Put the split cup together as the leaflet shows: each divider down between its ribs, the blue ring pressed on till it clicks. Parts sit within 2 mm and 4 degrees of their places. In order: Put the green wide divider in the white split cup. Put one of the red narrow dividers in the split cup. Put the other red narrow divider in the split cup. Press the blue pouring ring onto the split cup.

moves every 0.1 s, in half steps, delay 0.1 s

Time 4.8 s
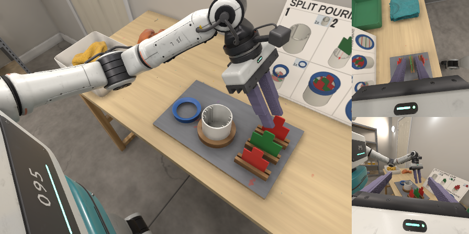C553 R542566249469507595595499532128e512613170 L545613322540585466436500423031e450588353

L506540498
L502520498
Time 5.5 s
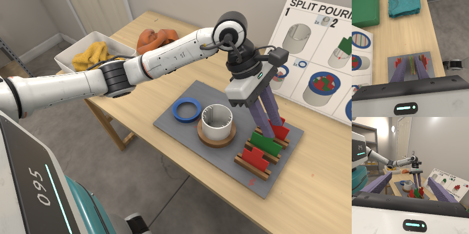C553 R542566250469507595595499532128e512613170 L546620322541584466436500423031e450593351

L500536500
L500544498
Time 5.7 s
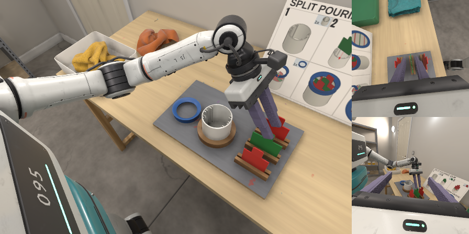C553 R542566250469507595595499532128e512613170 L546623322541584466436500423031e449593351

L500538500
L500526500
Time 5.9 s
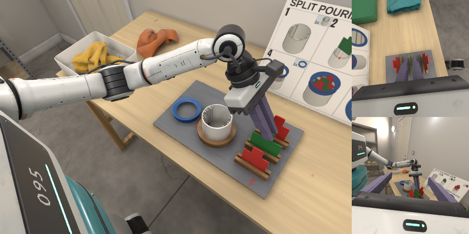C553 R542566250469507595595499532128e512613170 L546628322541585466436500423013e448595350

L500514500
hold
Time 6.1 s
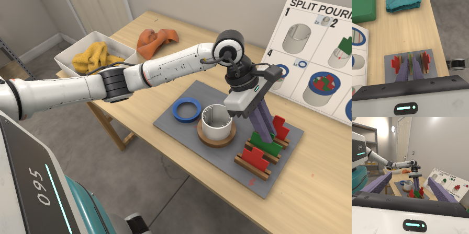C553 R542566250469507595595499532128e512613170 L546631322541585466436500423013e447596350

hold
L500500500500500500486
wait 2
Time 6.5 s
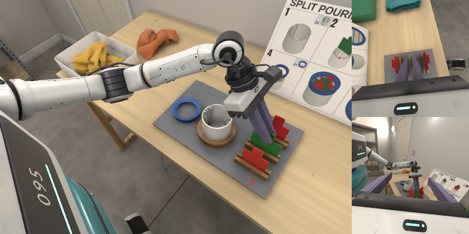C553 R542566250469507595595499532128e512613170 L546631322541585466436500423013e447597350

hold
hold
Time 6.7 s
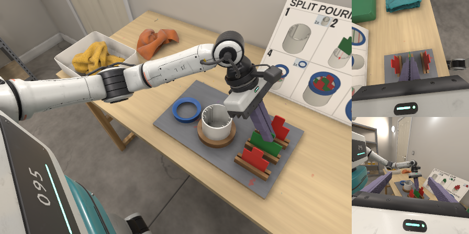C553 R542566250469507595595499532128e512613170 L546631322541585466436500423002e447597350

hold
L500482500
L500460500
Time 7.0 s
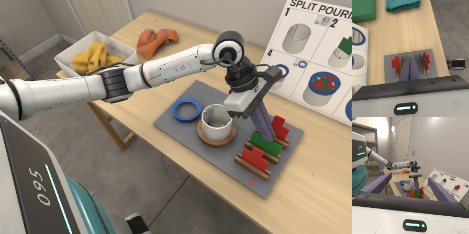C553 R542566250469507595595499532128e512613170 L546631322541585466436500423001e447597350

L500430500
L496408502
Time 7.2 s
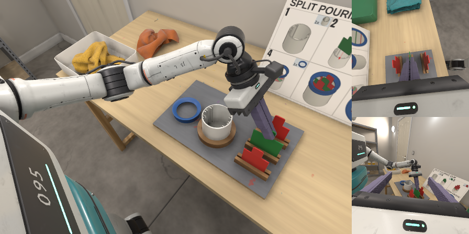C553 R542566250469507595595499532128e512613170 L546626322541584466436500423001e448595350

L483400511e511462515
L462410525e496472522
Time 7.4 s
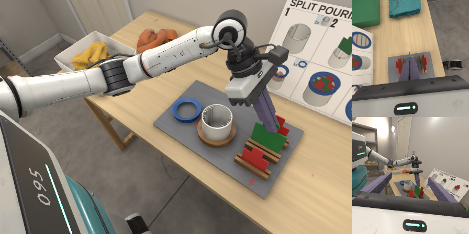C553 R542566250468507595595499532128e512613170 L546617322541584466436500423001e450590352

L437442542
L418474556
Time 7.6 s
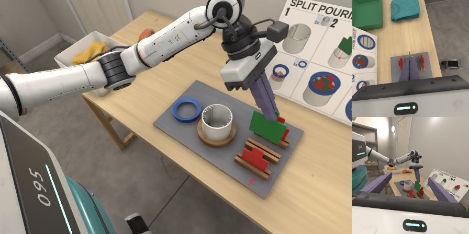C553 R542566249468507595595499532128e512613170 L542606325541584466436500423001e450587354

L410494560
L412502560
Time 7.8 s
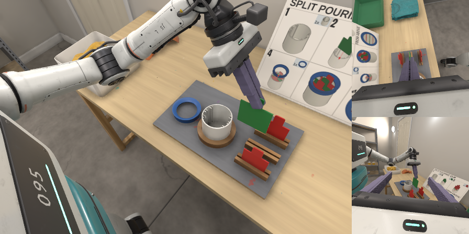C553 R542566249468507595595499532128e512613170 L533603330542584466436501423001e443588359

L425506551
L442510538e451514515
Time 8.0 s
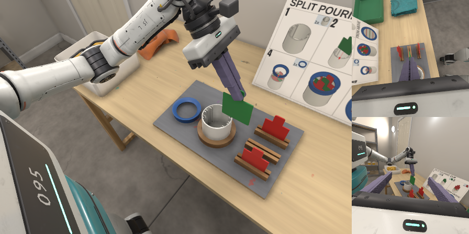C553 R542566250468507595595499532128e512613170 L524603337542584466436501423001e435589364

L465518522
L485522509
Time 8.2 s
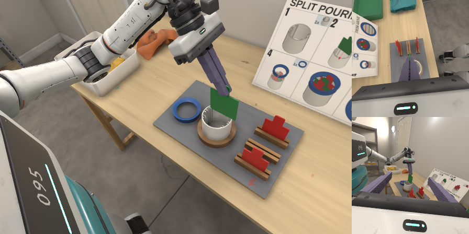C553 R542566250468507595595499532128e512613170 L517604341542584466436500423001e429591366

L494514504
L498506502
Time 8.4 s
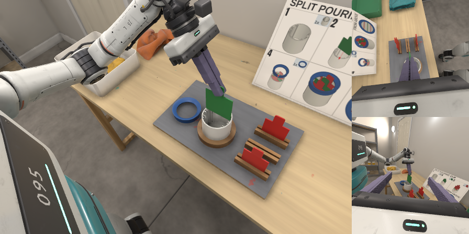C553 R542566250468507595595499532128e512613170 L515606343541584466436500423001e426592366

hold
hold
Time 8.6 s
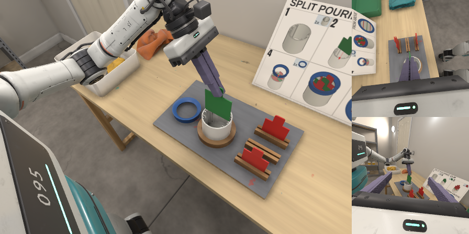C553 R542566250469507595595499532128e512613170 L515607343541585466436500423001e426593366

L502502500
L502506500
L500508500
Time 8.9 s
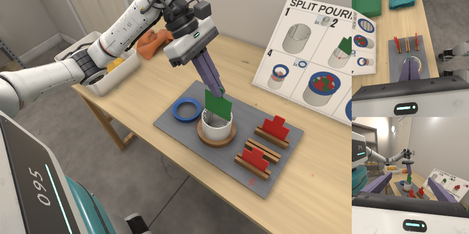C553 R542566250469507595595499532128e512613170 L515607343541585466436500423001e426593366

L500510500
L500510500
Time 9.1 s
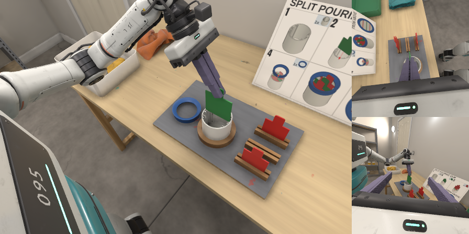C553 R542566250469507595595499532128e512613170 L515608343541585466436500423001e426593366

L500510500
L500510500
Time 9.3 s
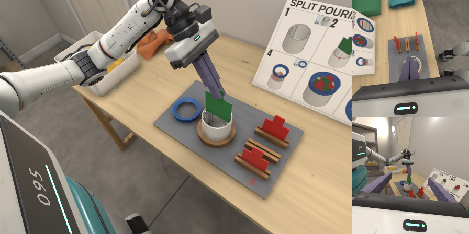C553 R542566250469507595595499532128e512613170 L515609343541585466436500423001e425594366

L500510500
L500506500
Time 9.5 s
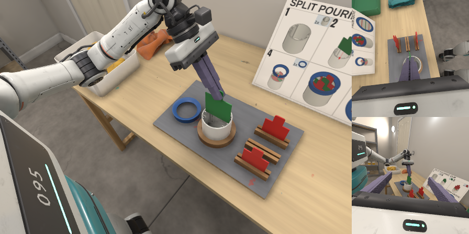C553 R542566250469507595595499532128e512613170 L515610343541585466436500423001e425594365

hold
hold
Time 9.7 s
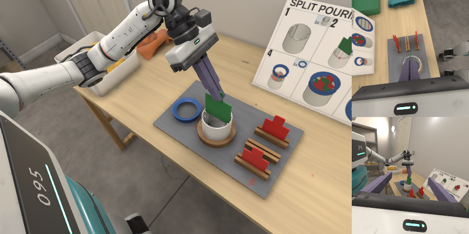C553 R542566250469507595595499532128e512613170 L515611343541585466436500423001e424594365

L500512500
L500528500
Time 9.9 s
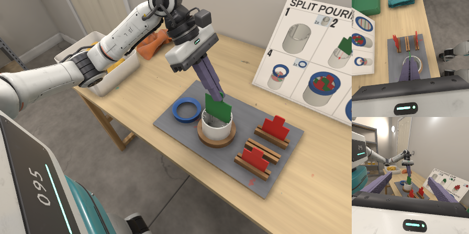C553 R542566250469507595595499532128e512613170 L515611343541585466436500423001e424594365

L500550500
L500564500
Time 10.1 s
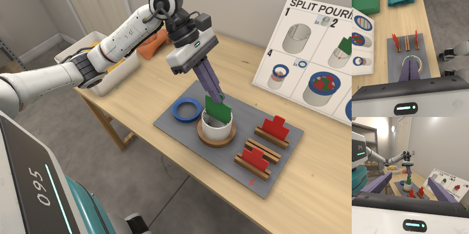C553 R542566250469507595595499532128e512613170 L515614343541585466436500423001e423596365

L500564500
L500556500
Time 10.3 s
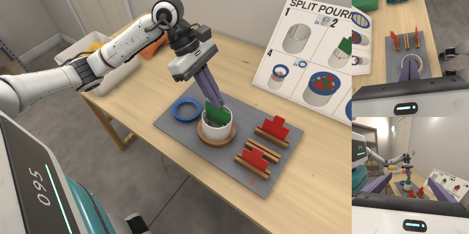C553 R542566250469507595595499532128e512613170 L515621343541585466436500423001e421598364

L500540500
L500522500500500500510
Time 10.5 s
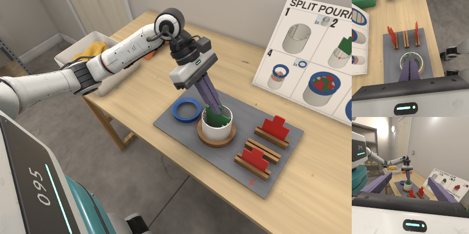C553 R542566250469507595595499532128e512613170 L515627343541584466436500423001e419601363

L500510500500500500509
hold
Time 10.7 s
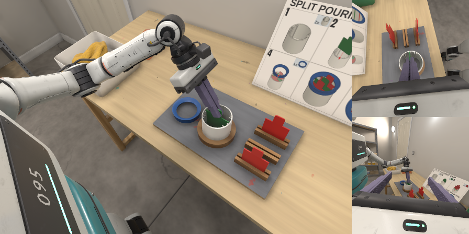C553 R542566250469507595595499532128e512613170 L515629343541584466436500423001e418602362

hold
hold
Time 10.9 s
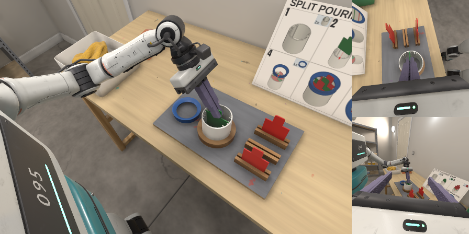C553 R542566249469507595595499532128e512613170 L515630343541584466436500423010e418602362

hold
hold
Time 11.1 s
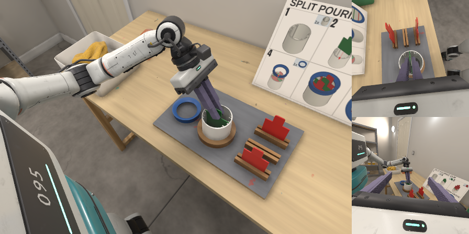C553 R542566250469507595595499532128e512613170 L515630343541585466436500423010e418602362

hold
L500484500
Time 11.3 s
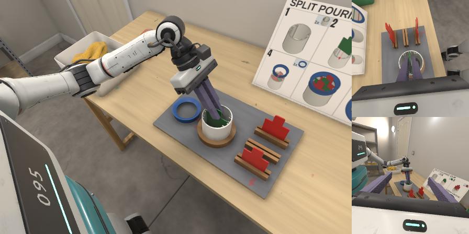C553 R542566250469507595595499532128e512613170 L515630343541584466436500423010e418602362

L502466500
L505442492e526484504
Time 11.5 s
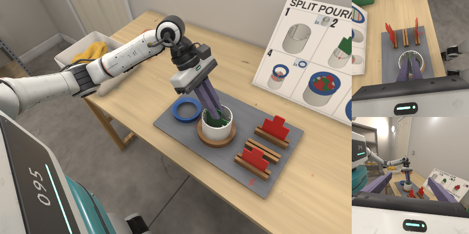C553 R542566250469507595595499532128e512613170 L515629343541584466436500423010e418601363

L514430477500500500521
L531454452
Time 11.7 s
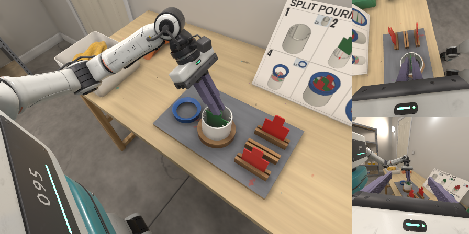C553 R542566250468507595595499532128e512613170 L516623342541584466436500423010e421600363

L547488429502500502500
L556508416
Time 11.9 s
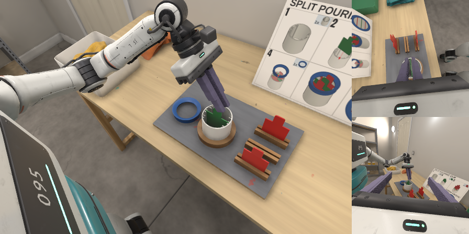C553 R542566250469507595595499532128e512613170 L519617338541584466436500423012e426598363

L556510416
L553510418500500500500e559506458
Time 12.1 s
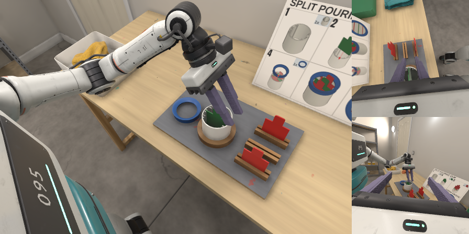C553 R542566250469507595595499532128e512613170 L525618328540585467436500423031e433598359

L549510424e555504456
L538508441500500500500
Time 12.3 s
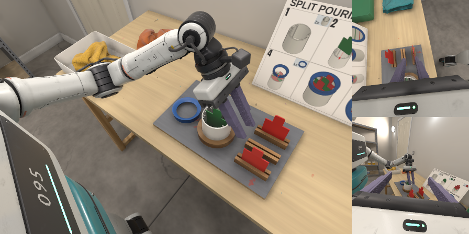C553 R542566250469507595595499532128e512613170 L531619319540585467436500423031e440598355

L524504464
L511502483
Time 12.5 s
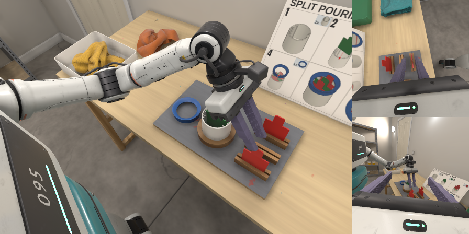C553 R542566249469507595595499532128e512613170 L535620312540586467436500423031e445598351

hold
hold
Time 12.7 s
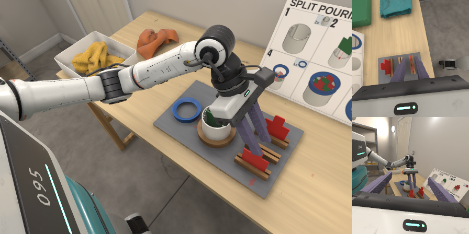C553 R542566250469507595595499532128e512613170 L537620310540586467436500423031e446598350

hold
L500510502
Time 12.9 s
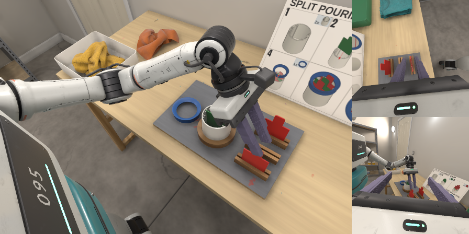C553 R542566250469507595595499532128e512613170 L537620310540585467436500423031e446598350

L500520502500500500482
L500534500
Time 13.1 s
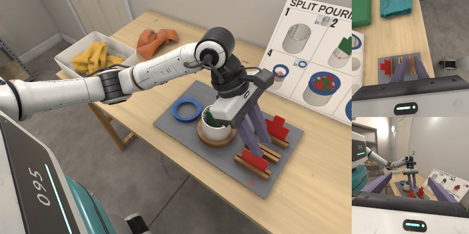C553 R542566250469507595595499532128e512613170 L537622310540585467436500423031e446598350

L500544500
L498540500
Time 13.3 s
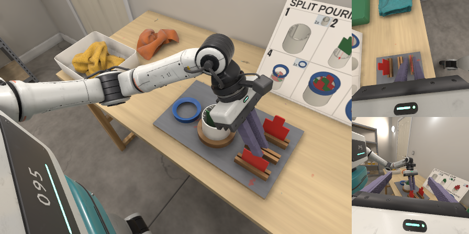C553 R542566250469507595595499532128e512613170 L537626310540585467436500423013e444600350

L498526500
L500512500
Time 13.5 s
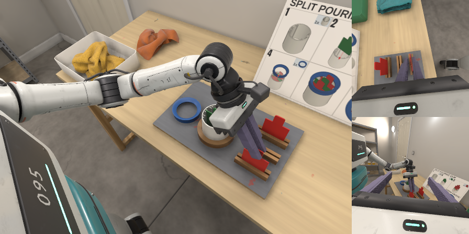C553 R542566250469507595595499532128e512613170 L537630310540585467436500423013e443602349

hold
L500500500
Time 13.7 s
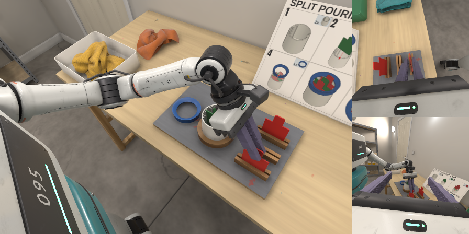C553 R542566250469507595595499532128e512613170 L537631310540585467436500423013e442602349

L500500500500500500486
hold
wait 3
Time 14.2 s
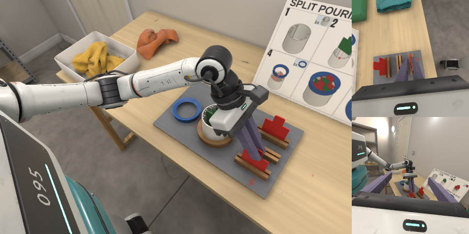C553 R542566250469507595595499532128e512613170 L537631310540585467436500423005e442602349

hold
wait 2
L500486500
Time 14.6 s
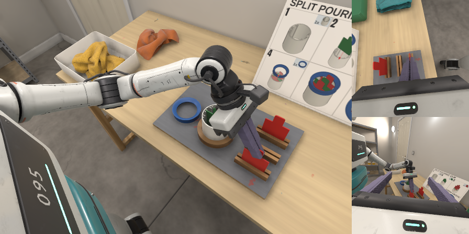C553 R542566250469507595595499532128e512613170 L537631310540585467436500423001e442602349

L500468500
L500442500
